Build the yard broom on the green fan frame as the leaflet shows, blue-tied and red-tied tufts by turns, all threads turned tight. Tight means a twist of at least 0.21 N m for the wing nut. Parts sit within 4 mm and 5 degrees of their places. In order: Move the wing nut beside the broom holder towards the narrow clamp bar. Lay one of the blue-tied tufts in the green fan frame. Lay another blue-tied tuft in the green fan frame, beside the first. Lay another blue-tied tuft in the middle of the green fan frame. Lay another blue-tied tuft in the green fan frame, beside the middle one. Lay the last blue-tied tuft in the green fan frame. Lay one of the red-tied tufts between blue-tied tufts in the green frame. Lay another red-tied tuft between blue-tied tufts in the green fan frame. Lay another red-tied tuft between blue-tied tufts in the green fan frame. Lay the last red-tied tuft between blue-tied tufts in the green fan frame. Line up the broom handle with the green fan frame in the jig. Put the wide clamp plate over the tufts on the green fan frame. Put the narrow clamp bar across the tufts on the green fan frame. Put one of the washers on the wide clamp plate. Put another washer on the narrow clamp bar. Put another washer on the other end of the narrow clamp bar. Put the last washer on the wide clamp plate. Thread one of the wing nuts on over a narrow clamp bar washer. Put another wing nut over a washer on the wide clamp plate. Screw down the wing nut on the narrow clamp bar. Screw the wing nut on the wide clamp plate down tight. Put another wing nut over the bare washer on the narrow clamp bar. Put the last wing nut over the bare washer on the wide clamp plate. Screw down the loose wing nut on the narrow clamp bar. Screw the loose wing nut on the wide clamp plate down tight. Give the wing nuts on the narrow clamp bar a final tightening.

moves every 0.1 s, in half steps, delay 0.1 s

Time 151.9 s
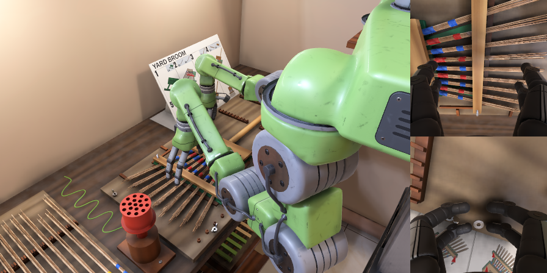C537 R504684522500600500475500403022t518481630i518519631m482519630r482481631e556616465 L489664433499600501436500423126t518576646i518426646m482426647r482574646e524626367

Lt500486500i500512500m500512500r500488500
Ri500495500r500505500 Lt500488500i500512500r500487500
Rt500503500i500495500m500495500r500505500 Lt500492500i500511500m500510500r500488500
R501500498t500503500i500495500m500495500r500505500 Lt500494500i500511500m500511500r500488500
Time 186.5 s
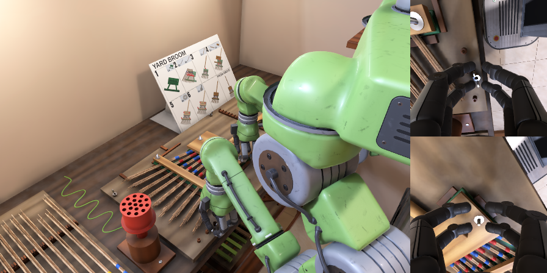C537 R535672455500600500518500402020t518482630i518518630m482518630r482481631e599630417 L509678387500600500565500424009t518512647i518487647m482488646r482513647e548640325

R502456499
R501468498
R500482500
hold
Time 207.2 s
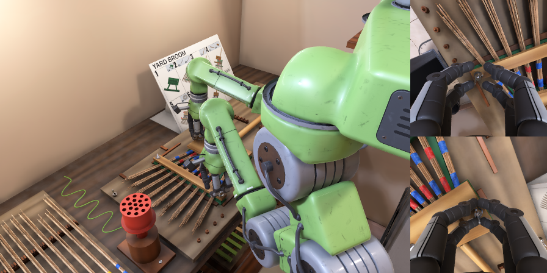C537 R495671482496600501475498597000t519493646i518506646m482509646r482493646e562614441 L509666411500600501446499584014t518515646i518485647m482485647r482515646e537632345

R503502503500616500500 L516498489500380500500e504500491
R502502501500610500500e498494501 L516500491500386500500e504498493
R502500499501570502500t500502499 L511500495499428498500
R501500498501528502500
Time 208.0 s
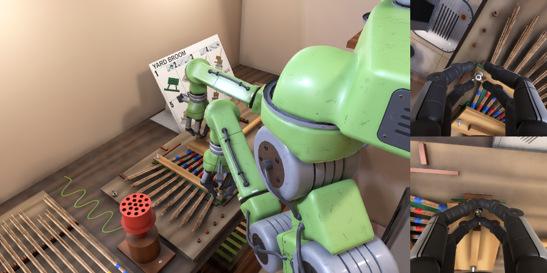C537 R495671483498600504556498583000t519493646i518506646m482509646r482493646e562614440 L512666409500600501401500511014t518515646i518485647m482485647r482515646e538632342

Rt500500499i500500499m500497499r500500499 L508500500500450500500
R501498498t500495500i500505500m500502500r500495501 L515500502500406500500
R501494498t500493501i500508501m500506500r500492501 L518504505500384500500
R501486498500492500500t500493501i500508501m500506500 L516508506500388500500
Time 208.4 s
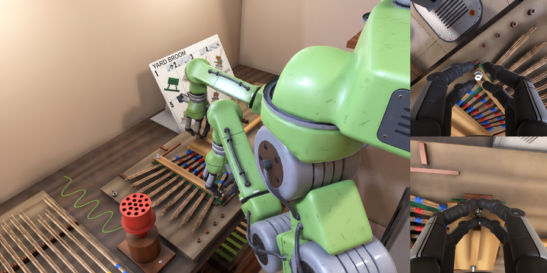C537 R495670483498600504556498583004t519489646i518509646m482511647r482490646e562613440 L514666410499600500410500456014t518515646i518485647m482485647r482515646e538632342

R505476496497458497500m500505500 L511506503500428500500
R509470495494420495500m500502500
R510478497496400495500 L502498499502496499500
R510492499499394498500
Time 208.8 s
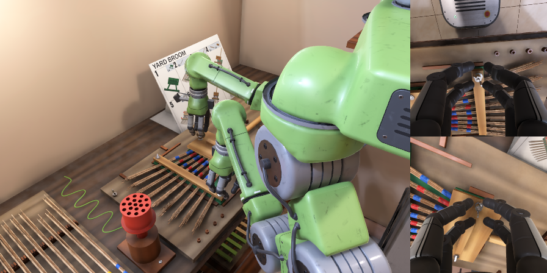C537 R496666482500600501510499600014t519485647i518515647m482515646r482485647e561612441 L515667410499600500429500430014t518515646i518485647m482485647r482515646e538633342

R508498500499396498500
R507500504499396498500
R504498507500396500500
R504500507500396500500
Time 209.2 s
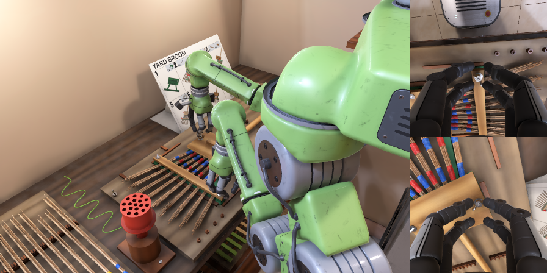C537 R498666483500600500445500584014t519485647i518515647m482515646r482485647e562614441 L515667410500600501429500430014t518515646i518485647m482485647r482515646e538633342

R500498508500396500500e492520509
R496498509500394500500e488520510
R494498508500394500500
R492500507500396500500
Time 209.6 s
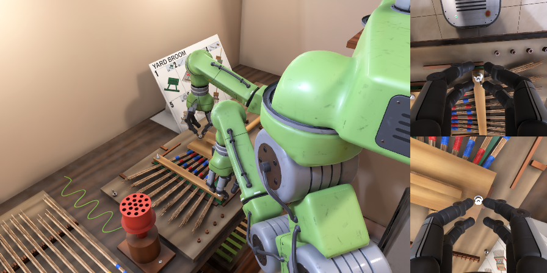C537 R497666485500600500401500512014t519485647i518515647m482515646r482485647e560619444 L515667410500600501429500430014t518515646i518485647m482485647r482515646e538633342

R488504503500396500500
R488508501500404500500
R492504500500438500500
R498500499
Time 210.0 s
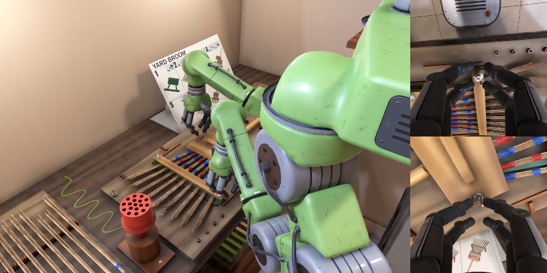C537 R494667486500600499413500450014t519485647i518515647m482515646r482485647e557621445 L515667410500600500429500430014t518515646i518485647m482485647r482515646e538633342

hold
R501498498
hold
hold
R509512502502550499500e506510498 L494514495500550500500e501498502
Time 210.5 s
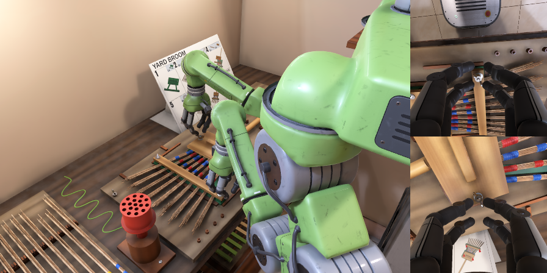C537 R494667486500600500414500449014t519485647i518515647m482515646r482485647e557621445 L515667410500600500429500430014t518515646i518485647m482485647r482515646e538633342

R516524504502600501500e513512496 L487524491500600500500e504496491
R520522503501620502500e517502495 L485520490500620500500e502498493
R520506498501620502500 L484508494500620500500
R521504492498622501500t500501500e511494495 L484504501500620500500e497490505
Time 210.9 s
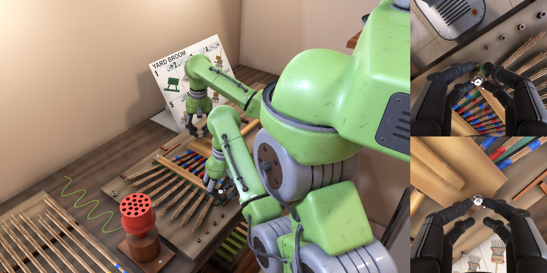C537 R497670487500600500401500515015t518484647i518515647m482515646r482485647e561622444 L513671409500600500400500491014t518515646i518485647m482485647r482516646e538632341

R518502489498622501500e508502498 L484502503501622502500r500499500e496494509
R513500488500622500500t500501500e505506496 L486500508501622502500m500499500e495498512
R511498486500606500500e503506495 L486498510501622502500e492500515
R503494495500522500500 L489498514500622500500r500498500e492500517
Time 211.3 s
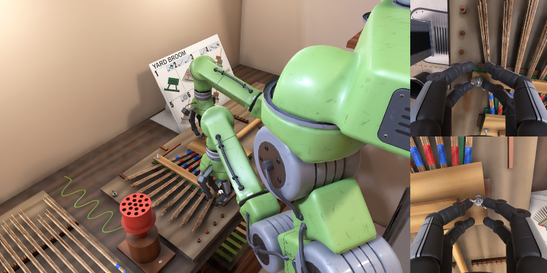C537 R500671485500600500449500586015t518484647i518515647m482515646r482485647e563623442 L509671411500600500431500572014t518515646i518485647m482485647r482516647e537631343

R496490507500432500500t500502499 L494500516500622500500e492498517
R489488512500388500500e490504509 L499498517501622502500e494498514
R486488510500380500500t501500500e492494507 L503498516501622502500m500501499r500498500e496500514
R485486506502378499500t500499500e486476508 L506500515500622500500e496502514
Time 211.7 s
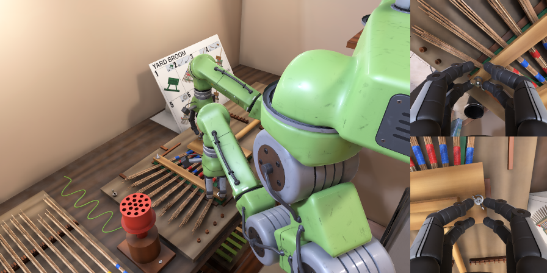C537 R499669486500600500416500554013t518486646i518515647m482515646r482485647e561623444 L508671414500600500513500599014t518515646i518485647m482484647r482516647e536630346

R484486503502378499500e483484507 L510500514500622500500e497500511
R482486497500378500500e483498507 L514498513502622499500m500501500e498496507
R483488492500378500500e481510506 L513498509502604499500
R485490490500378500500 L504494499500522500500r500498499
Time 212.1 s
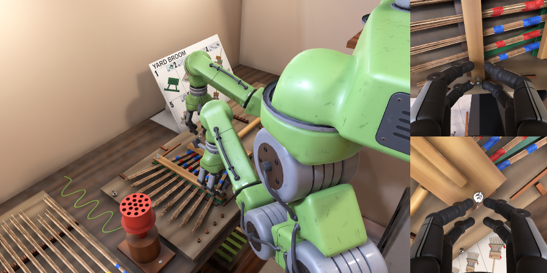C537 R495667487500600500405500468014t518485646i518515647m482515646r482485647e557622445 L510671418500600500585500553014t518515646i518485647m482484646r482516647e536629348

R488494487500378500500 L493490492500432500500m500502500
R491496482500378500500 L488488487500388500500m500501500
R494498481502380499500 L489488484500380500500
R499498482502380501500e500508492 L494488481500378500500r500501500
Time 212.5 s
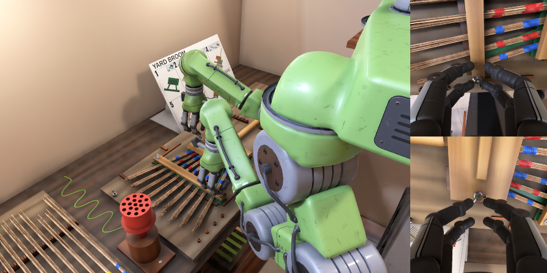C537 R492666484500600500466500406014t518485646i518515647m482515646r482485647e555625444 L508669416500600500552500585014t518515646i518485647m482486647r482514646e535632348

R503500480500378500500e507500490 L500488479500378500500e504500491
R506504479500378500500e507504490 L505488480500378500500e505492488
R510508483500388500500e508510491 L507490481500378500500e505494488
R507506490500428500500 L510494485498378501500e505498488
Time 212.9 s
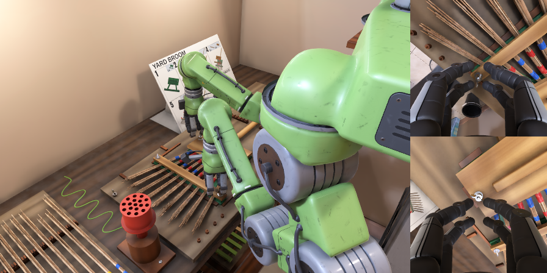C537 R493667480500600500552500414014t518485646i518515647m482515646r482485647e557626442 L508667412500600501465499594014t518515646i518485647m482486647r482515646e537632345

L513496488498380501500e505498490
R502500499500496500500 L516498489500380500500e505496490
L519498492500378500500e505498490
L520498496500378500500e503498495
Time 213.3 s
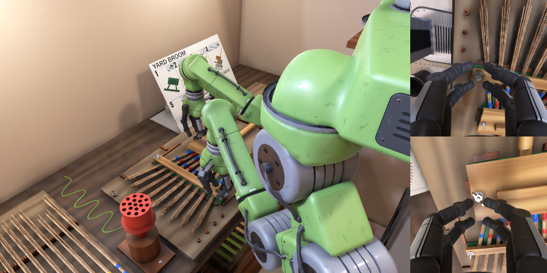C537 R493667479500600500569500427014t518485646i518515647m482515646r482485647e557627442 L511666409500600500405500532014t518515646i518485647m482486647r482515646e538631342

L521500500499378498500e501500498
L520504505499378498500e501502502
L517510508500388500500e499506504
L510506505500428500500
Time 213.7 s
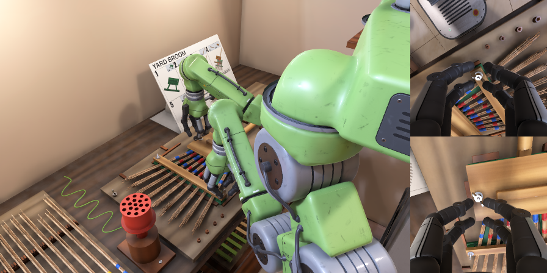C537 R493667479500600500569500427014t518485646i518515647m482515646r482485647e557627442 L515667410500600500416500446014t518515646i518485647m482486647r482515646e538632342

L504502501
hold
L501498498500500500500
hold
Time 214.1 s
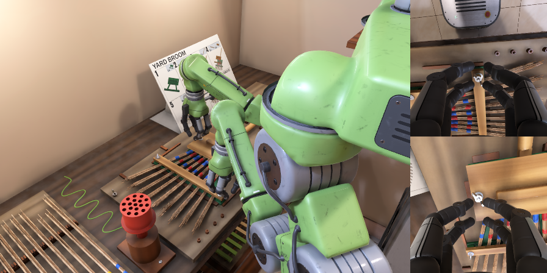C537 R493667479500600500569500427014t518485646i518515647m482515646r482485647e557627442 L515668410500600500429500430014t518515646i518485647m482486647r482515646e538632342

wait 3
L502500499
hold
hold
L502498499
hold
hold
R497512505500550500500 L494514495500550500500
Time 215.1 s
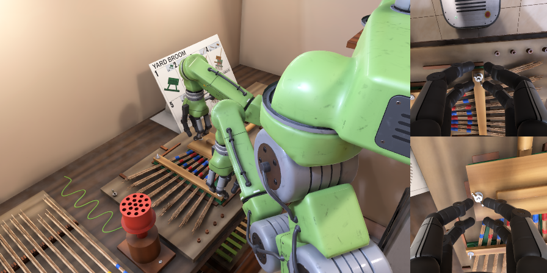C537 R493667479500600500569500427014t518485646i518515647m482515646r482485647e557627442 L515667411500600500429500430014t518515646i518485647m482486647r482515646e538632342

R493524512500600500500 L487524491500600500500
R494518516500620500500 L483520492502620499500
R499506517500620500500 L482508497502620499500
R503502516501622502500 L484502501501620502500e497494505
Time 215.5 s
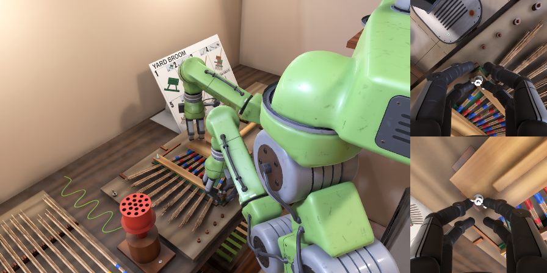C537 R492671482500600500507500400015t518484646i518515647m482515646r482485647e556625443 L512671409501600500400501491014t518515646i518485647m482485647r482516646e538632341

R507500517501622502500 L485500504501622502500e495506512
R513500515500622500500t501501500e503490503 L486500508501622502500m500499500r500499500e494504514
R516500512500622500500e501502504 L489500512500622500500e492498515
R517500508500622500500t501501500i500499499e503508503 L492500515500622500500e492498517
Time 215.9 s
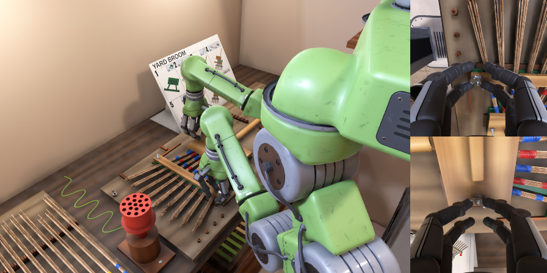C537 R494671486500600500419500441015t518485646i518516647m482515646r482485647e558622444 L509671411500600500439500579014t518515646i518485647m482484647r482516646e537631343

R518500505501622502500e502506501 L494498516501622502500r500499500e492498517
R519500501501620502500t500501500e506506500 L498498515501622502500m500501500e494498514
R520498496501622502500e506506498 L503500516501622502500e494498514
R519498492500622500500i500499500e506506498 L506500515500622500500e496500514
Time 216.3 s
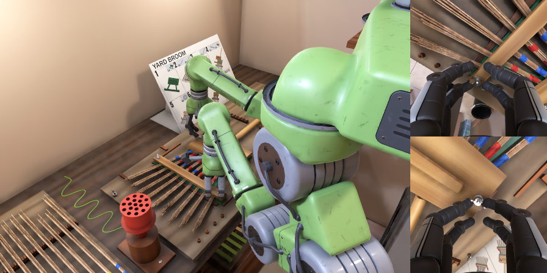C537 R498671487500600500404500527015t519485647i518515646m482515646r482485647e560623444 L508671415500600500524500597014t518515646i518485647m482484647r482515647e536630347

R518500489500622500500t500502500e504506499 L508498514500622500500r500499500e497502511
R514500485501622502500e505506496 L512500511502622499500e498500507
R510498485501606502500e507506494 L513498509502606499500m500501500e499500504
R503494495500524500500 L504494501500522500500r500498500e499506504
